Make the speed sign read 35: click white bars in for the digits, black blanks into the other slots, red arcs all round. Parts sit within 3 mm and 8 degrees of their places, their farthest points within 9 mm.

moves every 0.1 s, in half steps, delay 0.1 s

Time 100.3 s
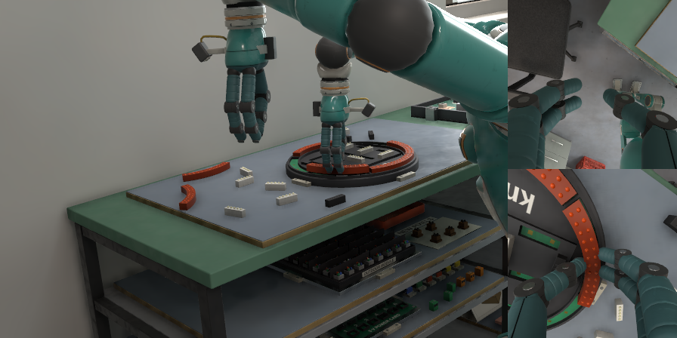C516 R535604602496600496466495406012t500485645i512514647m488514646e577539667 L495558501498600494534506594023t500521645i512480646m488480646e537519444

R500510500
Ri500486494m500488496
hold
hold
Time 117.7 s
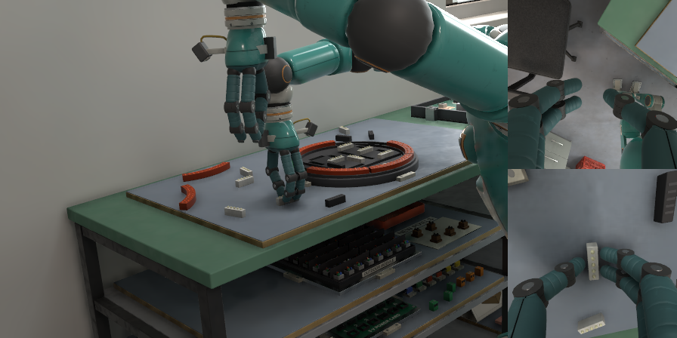C516 R507609580503600495551494414012t500485646i512515647m488514647e555549639 L495558501498600494534506594023t500521645i512480646m488480646e537520444

Rt500503500i500494500m500494500
Rt500504498i500496498m500497498
Rt500510495i500492496m500493496
Rt500516492i500489494m500489494
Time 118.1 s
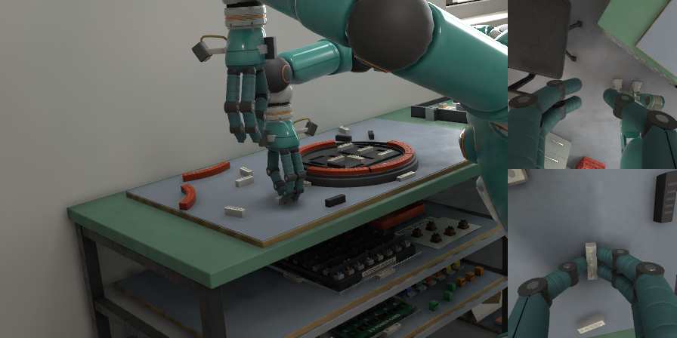C516 R507609580503600495551494414008t500487646i512512647m488512647e555549639 L495558501498600494534506594023t500521645i512480646m488480646e537520444

R500496500t500517492i500488495m500488495
R502488501i500488495m500488495
R508474506
R518464516500498500500
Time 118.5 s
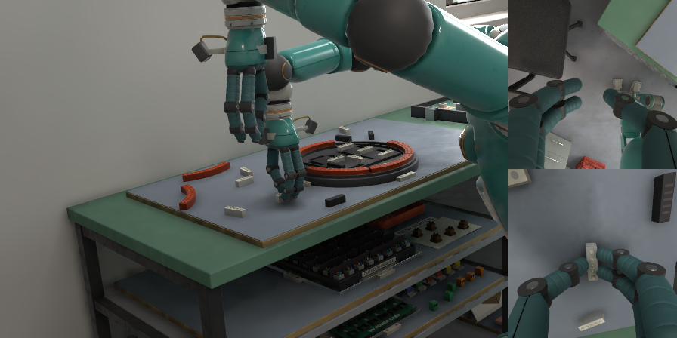C516 R508607581503600495551494414007t500488645i512512647m488512646e555548640 L495558501498600494534506594023t500521645i512480646m488480646e537520444

R533458529500496500500e519472534
R551460542500494500500e534472555
R565468553500492500500e545480568
R572478558500492500500e551488570
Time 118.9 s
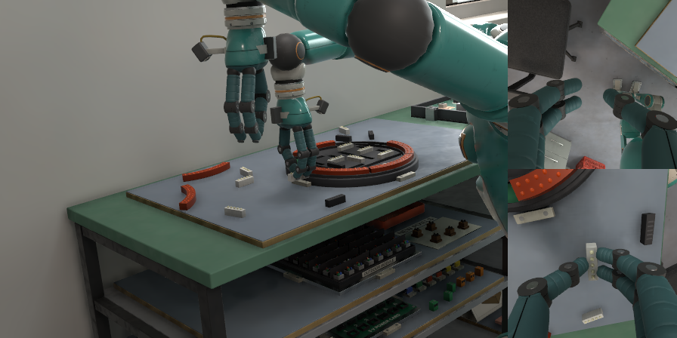C516 R518598589503600495555494417007t500488645i512512647m488512646e562542651 L495558501498600495534506594023t500521645i512480646m488480646e537519444

R573486559501492498500e556490569
R573494559501492498500e558492563
R572500561500492500500e565496563
R572504561500492500500e569496558
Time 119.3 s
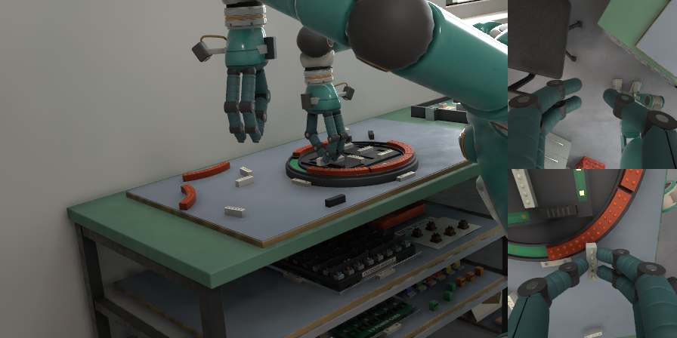C516 R534597602503600495560494420007t500488645i512512647m488512646e575541666 L495558501498600495534506594023t500521645i512480646m488480646e537519444

R567508554501492498500e566498551
R554512545501492498500e556498539
R539514531
R523512519
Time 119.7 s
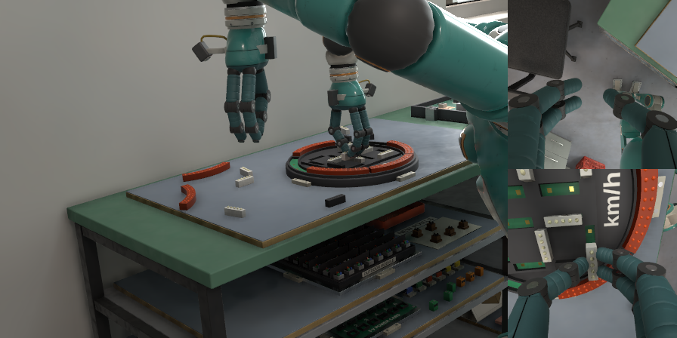C516 R546599612503600495564494423007t500488645i512512647m488512646e587540675 L495557501498600495534506594023t500521645i512480646m488480646e537519444

R510508510501498498500
R505504504
hold
hold
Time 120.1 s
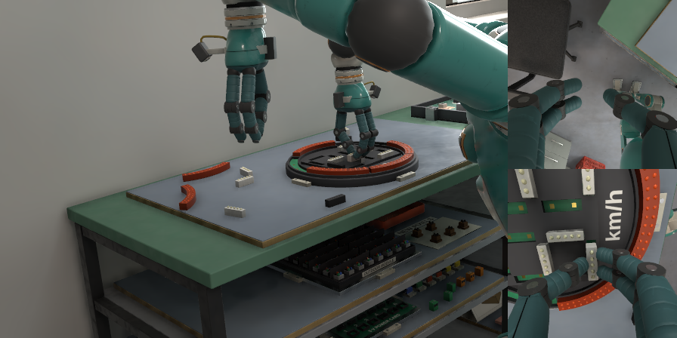C516 R547600614504600496564494424007t500488645i512512647m488512646e589541676 L495558501498600494534506594023t500521645i512480646m488480646e537519444

hold
R498510499
R498518496501500498500
R498518496
R498512499
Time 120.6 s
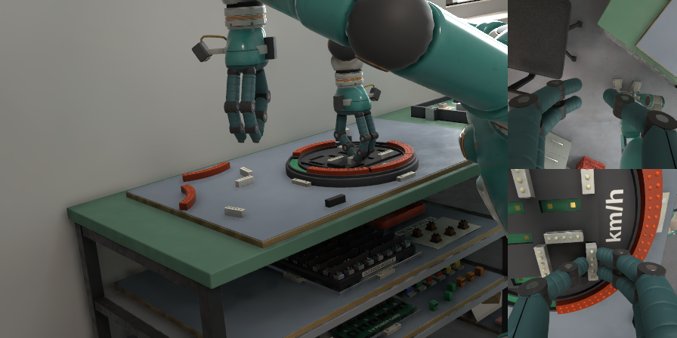C516 R547602613505600496564494424007t500488645i512512647m488512646e587542676 L495558501498600494534506594023t500521645i512480646m488480646e537519444

R500510500
R500508500
R500506500
hold
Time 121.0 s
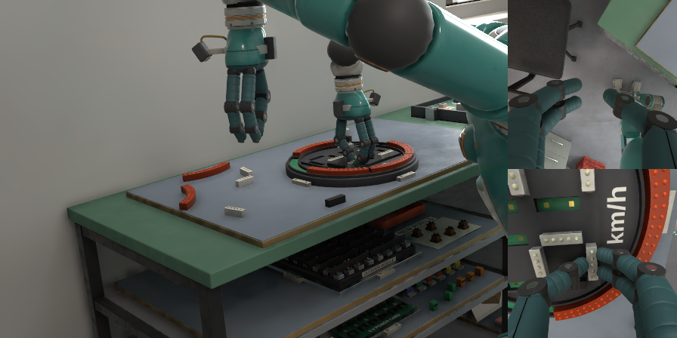C516 R547604613505600496564494424006t500488645i512512647m488512646e587543676 L495557501498600494534506594023t500521645i512480646m488480646e537519444

R500502500
hold
Rt500512495i500491497m500491497
Rt500504498i500497499m500497499
R500500500t500499500i500501500m500501500
Rt500498500i500502500m500502500
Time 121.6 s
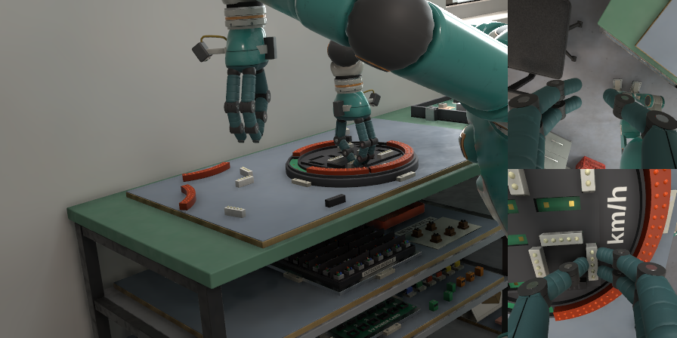C516 R547604613505600496564494424008t500488645i512512647m488512647e587543676 L495558501498600494534506594023t500521645i512480646m488480646e537519444

Rt500497500i500503500m500503500
Rt500496500i500503500m500503500
Rt500496500
hold
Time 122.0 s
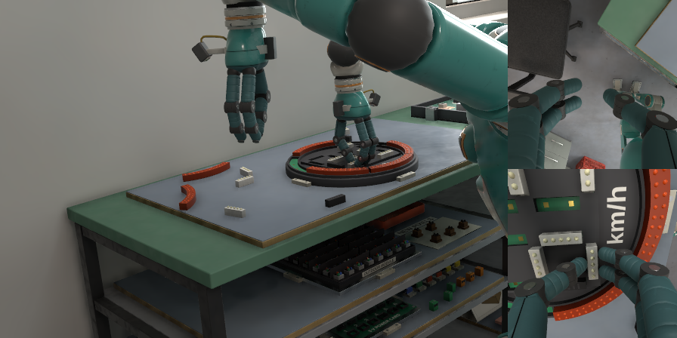C516 R547604613505600496564494424014t500484645i512516647m488516647e587543676 L495558501498600494534506594023t500521645i512480646m488480646e537519444

Rt500497500
hold
R500498500
R500488500503500502500
R499478502507500508500t500500501i500501499
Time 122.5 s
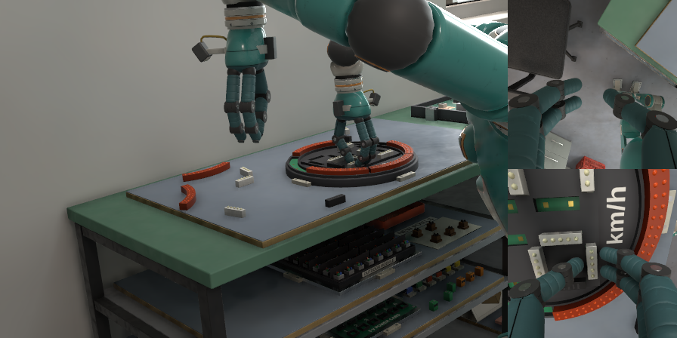C516 R547603613504600497564495424018t500481645i512516647m488516647e587543676 L495558501498600494534506594023t500521645i512480646m488480646e537519444

R494478508512500511500t500501500
R489484514513500512500m500501500
R489494514510500510500
R493502510507500508500
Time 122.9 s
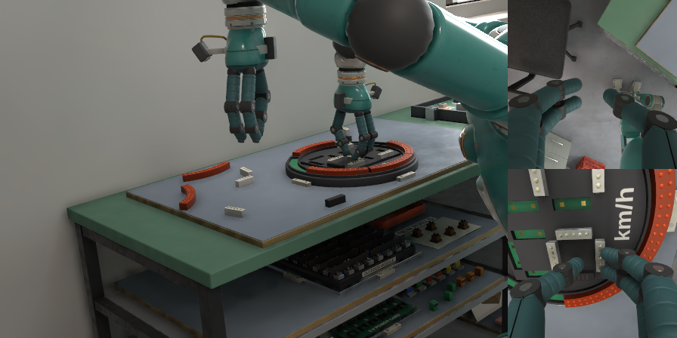C516 R545600616496600505564507424018t500482645i512517646m488517647e587540675 L495558501498600494534506594023t500521645i512480646m488480646e537519444

R496510505505500504500
R499514502
R500518500
R500522500i500501501
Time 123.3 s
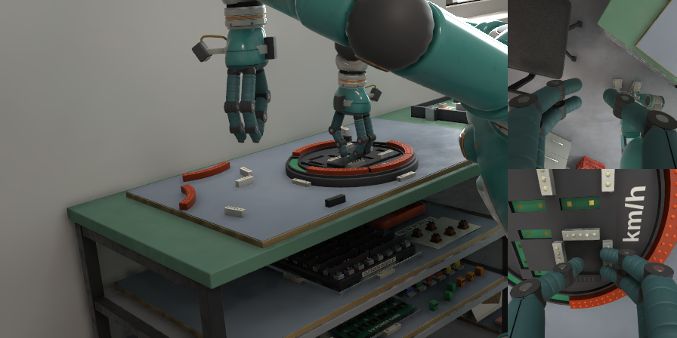C516 R545601616494600507564509424016t500482645i512515645m488515645e587541675 L495557501498600495534506594023t500521645i512480646m488480646e537519444

R500528500
R499534502i500504503m500505502
R498534503
Ri500508505m500508504
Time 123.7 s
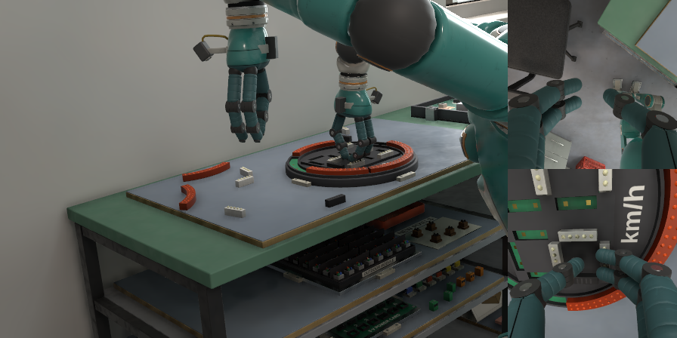C516 R545602616494600507564509424012t500482645i512512643m488511643e587542675 L496557501498600495534506594023t500521645i512480646m488480646e537519444

Ri500510506m500510505
Ri500511506m500511505
R496526505t500499501i500513507m500514506
R498508503i500515507m500515506
R497488500t500499500i500515507m500516506
R494480478498502499500i500515505m500515505e481486486
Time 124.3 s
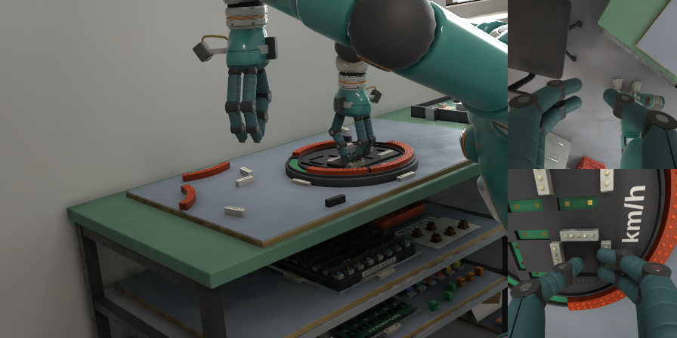C516 R544601616495600507564509424018t500481646i512516647m488516646e587541675 L495558501498600494534506594023t500521645i512480646m488480646e537519444

R487478451497502498500m500511503e459486472
R476482428495504496500i500500499m500497499e438492457
R470492413494504495500i500492497m500492497e429502445
R467498406492504494500m500491496e427504437
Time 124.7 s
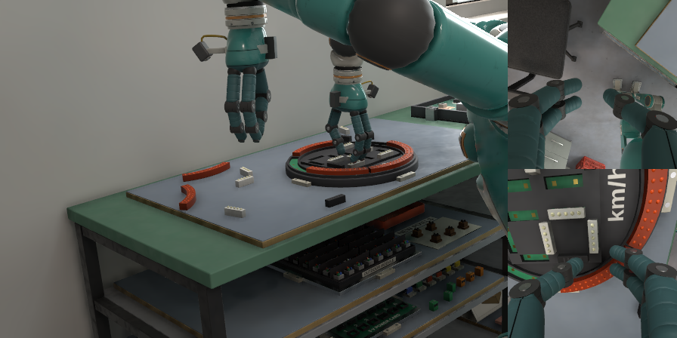C516 R541598605497600505563505422028t500481645i512526650m488526649e575539666 L495558501498600494534506594023t500521645i512480646m488480646e537519444

R468502405491504496500i500494498m500495498
R470508406491504496500
R468510409491504496500i500498499m500499500
R473516423494504495500
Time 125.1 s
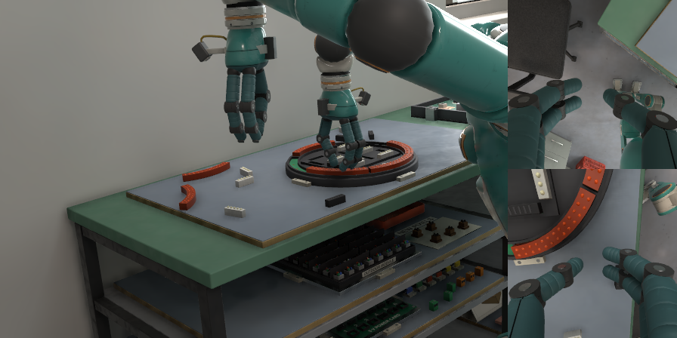C516 R534598584501600499561498420021t500481645i512519647m488519647e562542651 L495557501498600494534506594023t500521645i512480646m488480646e537520444

R480518440495502496500
R488516462496502499500
R493514480
R496510492
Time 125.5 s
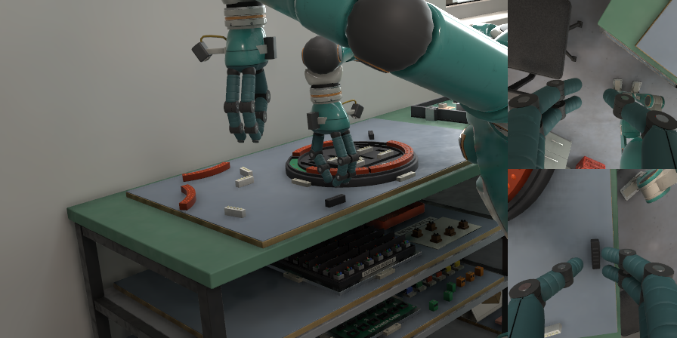C516 R530602573503600496559495419020t500481645i512518647m488519647e557545643 L495557501498600494534506594023t500521645i512480646m488480646e537520444

R498504499498500499500
hold
hold
R501514498
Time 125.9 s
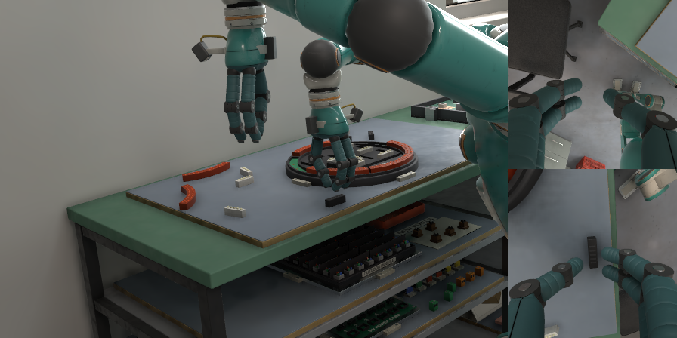C516 R530603572504600495559494419020t500481645i512518647m488519647e557545643 L495557501498600494534506594023t500521645i512480646m488480646e537520444

R502528497
R501532498500498500500e500510503
R502528501
R500516500
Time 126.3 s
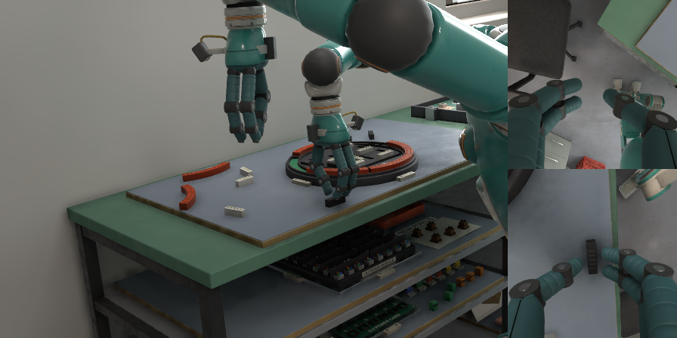C516 R530608572504600495559494420020t500481645i512518647m488519647e557548643 L495557501498600494534506594023t500521645i512480646m488480646e537519444

hold
hold
hold
Rt500504500i500495500m500495500
hold
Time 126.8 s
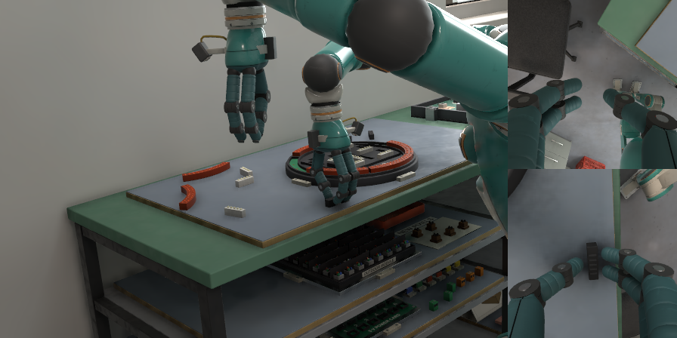C516 R530609572504600495559494420019t500482645i512517647m488518647e557548643 L495558501498600494534506594023t500521645i512480646m488480646e537519444

Rt500504500i500495500m500495500
Rt500504500i500495500m500495500
Rt500504500i500495500m500495500
Rt500499500i500494500m500494500
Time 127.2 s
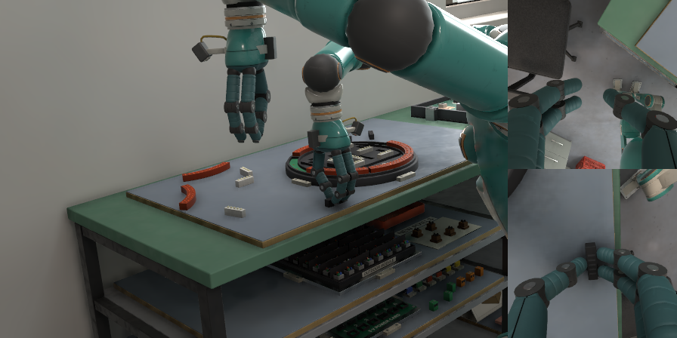C516 R530609572504600495559494420009t500486646i512512647m488513647e557548643 L495558501498600494534506594023t500521645i512480646m488480646e537519444

Rt500503498i500497498m500497498
Rt500510495i500493496m500493496
Rt500517493i500491495m500491495
Rt500517493i500490496m500490496
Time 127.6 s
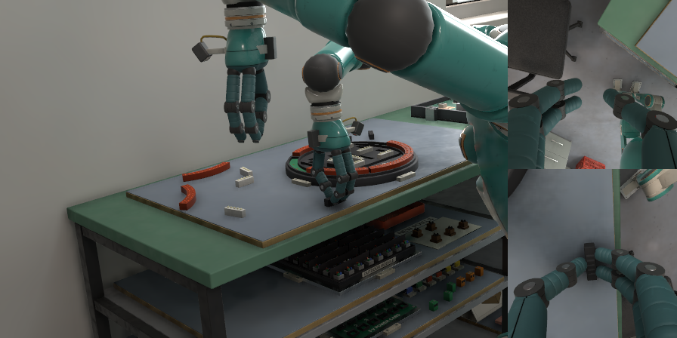C516 R530609572504600495559494420007t500487645i512511646m488511646e557548643 L495558501498600494534506594023t500521645i512480646m488480646e537519444

R502496501i500489496
R500486503t500514493i500489495m500489495
R498476509500502500500t500514494i500488495
R499468519500506500500
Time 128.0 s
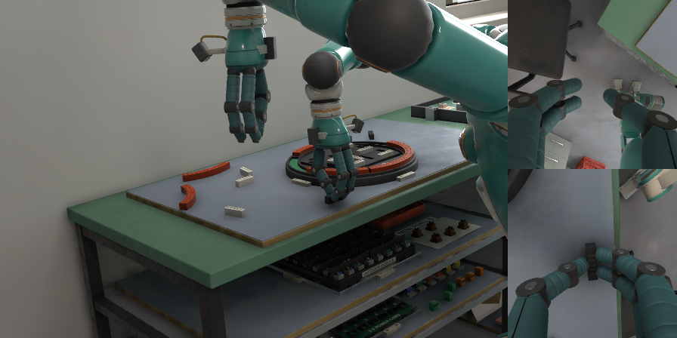C516 R530607573504600495559494420007t500487645i512511646m488511646e557547644 L495558501498600494534506594023t500521645i512480646m488480646e537519444

R500466527500516500500
R499472534500526500500
R499478539500532500500
R498482540500536500500
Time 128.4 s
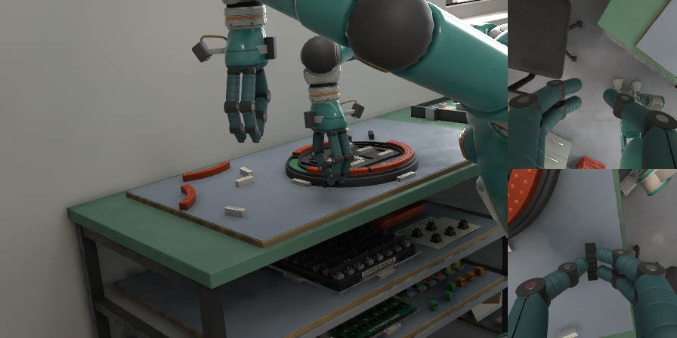C516 R530600580503600494544494411007t500487645i512511646m488511646e561543650 L495558501498600495534506594023t500521645i512480646m488480646e537519444

R496484542500536500500
R497488545500536500500
R497492545501536498500e524486528
R498494543501536498500
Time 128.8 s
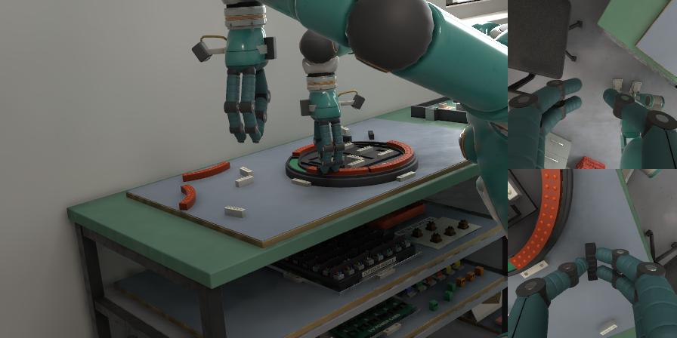C516 R529598589501600494518494402007t500487645i512511646m488511646e566541657 L495558501498600495534506594023t500521645i512480646m488480646e537520444

R498494543500536500500
R497496545500536500500
R496496546500536500500
R497498545500536500500
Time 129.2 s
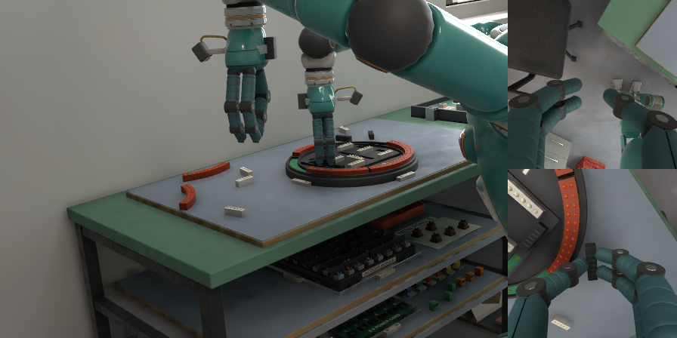C516 R528597599499600494491494401007t500487645i512511646m488511646e572540663 L495558501498600495534506594023t500521645i512480646m488480646e537520444

R498498543500536500500
R498500546500536500500
R498500546500536500500
R497502545501536498500
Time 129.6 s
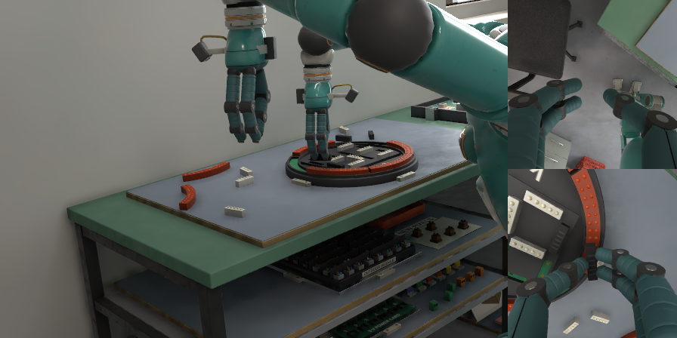C516 R528596609498600494464494407007t500487645i512511646m488511646e578540668 L495558501498600495534506594023t500521645i512480646m488480646e537520444

R497502545501536498500e524492515
R497504545500536500500e527490517
R497504545499534502500
R498508543500534500500
